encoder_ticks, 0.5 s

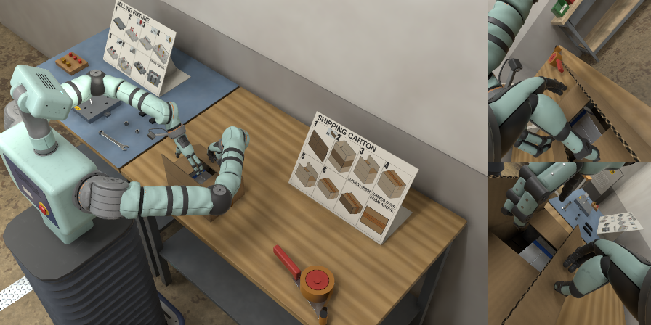R joints 59 48 -58 79 125 -74 -37, 505 -144 145, 0 1 -100, 3 100 1, 27, tips 13 20 104, 18 59 105, 4 59 105. L joints 79 26 -77 89 106 -55 -3, 407 -102 181, 0 -1 -100, 3 100 -1, 81, tips 13 19 99, 18 -98 100, 4 -97 101. Torso joints 371. Base. Camera -379 -1250 1643, 46 50 -73, 70 -71 -5
2718,2591,1382,2946,3468,1211,1628,27,13,20,104,18,59,105,4,59,105,2943,2344,1170,3064,3253,1420,2010,81,13,19,99,18,-98,100,4,-97,101,371,0,0,2048

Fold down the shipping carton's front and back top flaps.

2716,2588,1381,2941,3469,1207,1624,27,13,20,105,19,58,106,4,59,105,2968,2417,1131,3277,3138,1454,2202,81,13,18,99,18,-98,100,4,-97,101,372,0,0,2048
